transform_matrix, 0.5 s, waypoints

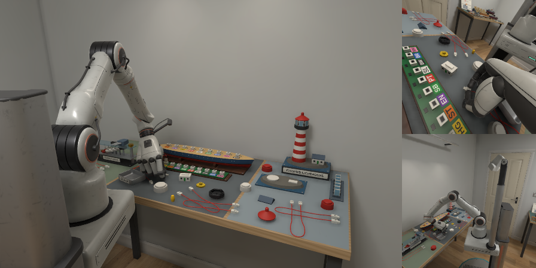R 532 -113 -4, 4 -26 -96, -98 -19 1, 0, tips 25 52 154, 26 81 156, 9 62 97, -14 57 86, -30 57 78. Base. Camera -575 -410 534, 95 11 -29, 11 -99 -2
matrix: 0.182 -0.983 0.039 0.532 -0.947 -0.185 -0.262 -0.113 0.265 0.011 -0.964 -0.004; gripper: 0.000; thumb: 0.025 0.052 0.154; index: 0.026 0.081 0.156; middle: 0.009 0.062 0.097; ring: -0.014 0.057 0.086; little: -0.030 0.057 0.078
base: 0.000 0.000 0.000

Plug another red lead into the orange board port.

matrix: 0.184 -0.982 0.037 0.532 -0.947 -0.188 -0.262 -0.113 0.264 0.013 -0.964 0.003; thumb: 0.025 0.057 0.152; index: 0.026 0.076 0.154; middle: 0.009 0.062 0.090; ring: -0.014 0.060 0.080; little: -0.030 0.059 0.073
base: 0.000 -0.001 0.000
